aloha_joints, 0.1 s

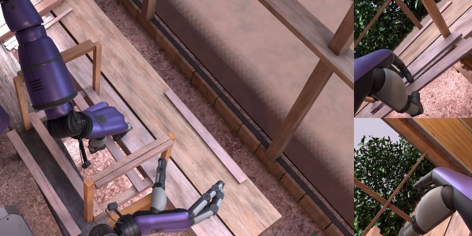R joints 14 27 -18 137 -27 -57 133, 784 -315 256, 87 50 -1, 50 -86 4, 168, tips 26 -19 216, 37 182 218, 7 183 219, -22 184 213, -49 181 180. L joints 127 5 -129 116 60 -68 118, 701 34 39, 8 13 -99, -100 1 -8, 18, tips 29 -53 196, 30 -114 197, 11 -79 109, -18 -75 98, -41 -73 89. Torso joints 284. Camera 176 -742 1644, 42 37 -83, 79 -59 13
[2.220, 0.095, -2.245, 2.032, 1.044, -1.184, 2.052, 0.11, 0.029, -0.053, 0.196, 0.030, -0.114, 0.197, 0.011, -0.079, 0.109, -0.018, -0.075, 0.098, -0.041, -0.073, 0.089, 0.247, 0.472, -0.314, 2.389, -0.476, -0.989, 2.315, 1.00, 0.026, -0.019, 0.216, 0.037, 0.182, 0.218, 0.007, 0.183, 0.219, -0.022, 0.184, 0.213, -0.049, 0.181, 0.180, 0.284]

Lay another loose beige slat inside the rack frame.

[2.233, 0.105, -2.234, 2.036, 1.056, -1.184, 2.039, 0.10, 0.029, -0.052, 0.196, 0.030, -0.114, 0.197, 0.011, -0.078, 0.110, -0.018, -0.075, 0.099, -0.040, -0.073, 0.089, 0.247, 0.472, -0.315, 2.390, -0.476, -0.990, 2.315, 1.00, 0.026, -0.018, 0.216, 0.037, 0.182, 0.218, 0.007, 0.183, 0.219, -0.022, 0.184, 0.213, -0.049, 0.181, 0.180, 0.284]
